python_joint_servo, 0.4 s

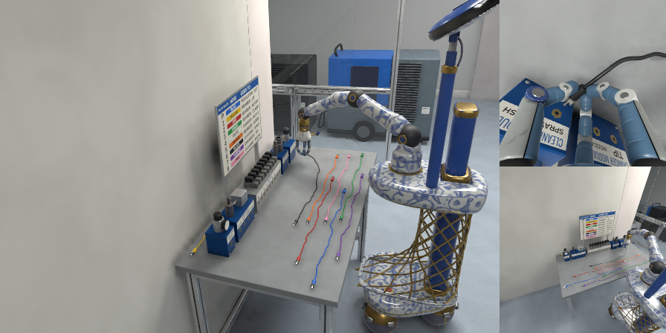R joints 31 62 23 60 -23 61 -104, 637 -207 886, 2 0 -100, -10 99 0, 9, tips 0 -15 146, 8 9 144, -4 8 142. Torso joints 571. Base. Camera 53 1930 1928, 36 -82 -45, -93 -37 -7
arm.servo_j([0.542, 1.084, 0.409, 1.046, -0.409, 1.064, -1.817])
arm.gripper.move(0.009)
arm.move_thumb(0.000, -0.015, 0.146)
arm.move_index(0.008, 0.009, 0.144)
arm.move_middle(-0.004, 0.008, 0.142)
torso.move(0.571)
base.move(0.000, 0.000, 0.000)

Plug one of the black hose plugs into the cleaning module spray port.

arm.servo_j([0.536, 1.137, 0.430, 0.982, -0.436, 1.073, -1.941])
arm.gripper.move(0.008)
arm.move_thumb(0.000, 0.008, 0.133)
arm.move_index(-0.013, -0.008, 0.127)
arm.move_middle(0.011, -0.006, 0.129)
